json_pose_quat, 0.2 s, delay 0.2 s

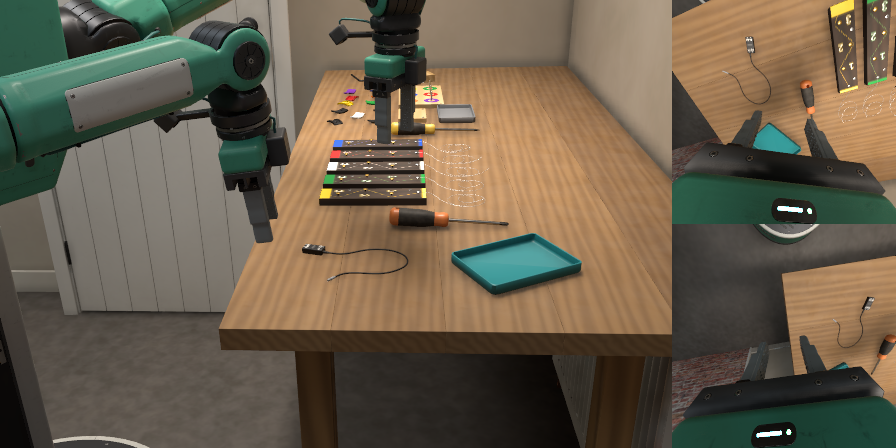R 536 173 173, 3 14 -99, -64 76 9, 46. L 478 508 194, 0 0 -100, -16 99 0, 64. Camera 1163 -373 541, -62 67 -41, 74 67 -4
{"right": {"position": [0.536, 0.173, 0.173], "rotation": [0.036, -0.338, 0.938, 0.063], "gripper": 0.046}, "left": {"position": [0.478, 0.508, 0.194], "rotation": [0.001, 0.080, -0.997, 0.000], "gripper": 0.064}}

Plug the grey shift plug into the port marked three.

{"right": {"position": [0.512, 0.266, 0.137], "rotation": [0.088, -0.532, 0.838, 0.088], "gripper": 0.024}, "left": {"position": [0.482, 0.515, 0.166], "rotation": [0.003, 0.142, -0.990, 0.001], "gripper": 0.043}}
